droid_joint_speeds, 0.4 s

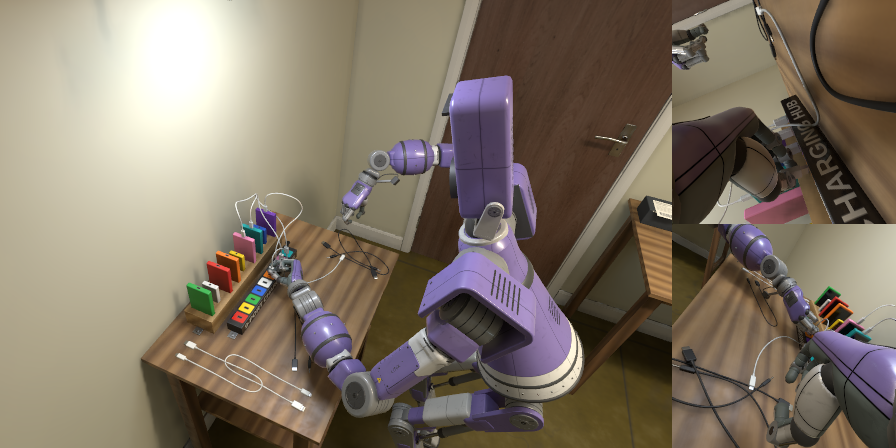R joints 87 75 -68 103 111 -56 -54, 461 -271 119, 1 4 -100, 35 94 4, 16, tips 17 25 107, 17 69 107, 6 43 74, -10 40 66. L joints 53 22 -45 88 46 -11 -93, 622 0 62, 97 -8 -24, 8 100 -4, 1, tips 15 -39 123, 24 -55 126, 6 -56 125, -10 -43 56. Torso joints 398. Base. Camera 178 768 1049, 24 -71 -66, -92 -38 8

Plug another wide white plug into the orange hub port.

[0.00, 0.00, 0.00, 0.00, 0.00, 0.00, 0.00, 0.84, 0.000, 0.000, 0.000, 0.000, 0.000, 0.000, 0.000, 0.000, 0.000, 0.000, 0.000, 0.000, -0.06, -0.02, 0.09, 0.07, -0.04, -0.15, 0.04, 1.00, 0.000, 0.000, 0.000, 0.000, 0.000, 0.000, 0.000, 0.000, 0.000, 0.000, 0.000, 0.000, 0.000, 0.000, 0.000, 0.000]
